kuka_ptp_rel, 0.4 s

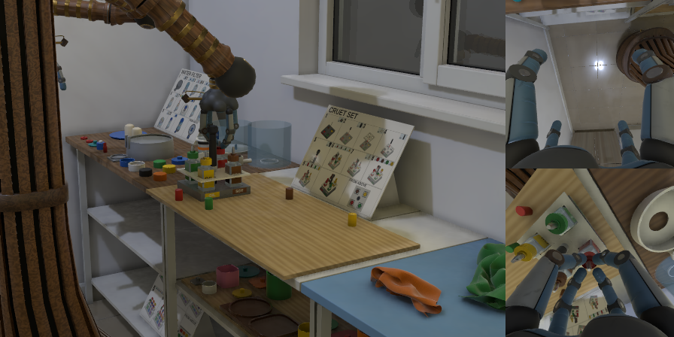R joints 18 46 -87 95 45 -96 66, 552 89 158, 1 0 -100, 99 13 1, 24, tips 0 -22 179, 21 0 178, 0 22 179, -21 0 178. L joints 20 68 101 131 -66 -97 -21, 111 655 309, 0 0 -100, 66 -75 0, 195, tips 0 110 179, 110 0 179, 0 -110 179, -110 0 179. Torso joints 561. Base. Camera -548 -2062 698, 48 84 -25, 87 -49 0

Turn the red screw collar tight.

R: PTP_REL {A1 -0.12, A2 -0.82, A3 0.11, A4 -0.90, A5 -0.79, A6 0.49, A7 1.63}
R: GRIP(23.9)
R: SET_index({index_x 0.9, index_y -0.1, index_z 1.1})
L: PTP_REL {A1 -0.03, A2 -0.04, A3 0.07, A4 -0.07, A5 0.07, A6 0.06, A7 0.07}
